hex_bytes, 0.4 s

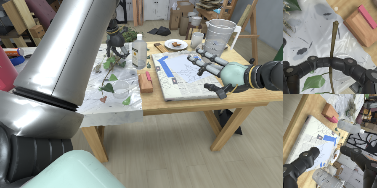R 224 330 414, -43 59 68, -54 -77 33, 35, tips 0 -27 145, 23 102 130, 0 25 146, -23 102 130. L -108 416 715, 14 98 16, 78 -1 -63, 0, tips 0 10 129, 23 -79 144, 0 -4 131, -23 -81 144. Camera 595, 0 70 72, 100 0 0

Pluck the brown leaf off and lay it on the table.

80186A8F85FB76C7FDB858008008008008008008008008008008008008178047417E883545CFEF8007FE7F380081780F80080080080081C80F
